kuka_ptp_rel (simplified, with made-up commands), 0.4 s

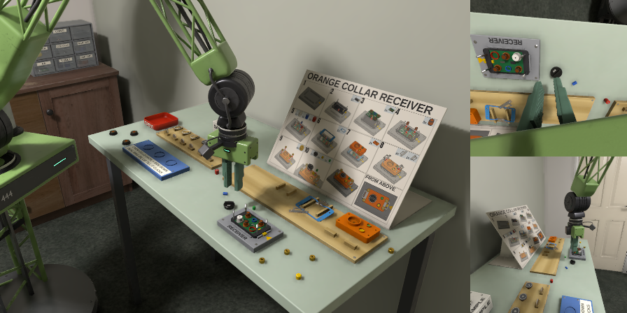R joints -5 36 113 0 31 -71, 778 68 885, 0 0 -100, -97 22 0, 20. Torso joints 589. Camera 1069 -729 1410, -30 84 -46, 94 33 -1

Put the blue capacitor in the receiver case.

PTP_REL {A1 -2.45, A2 -0.75, A3 2.06, A4 0.31, A5 -1.50, A6 35.30}
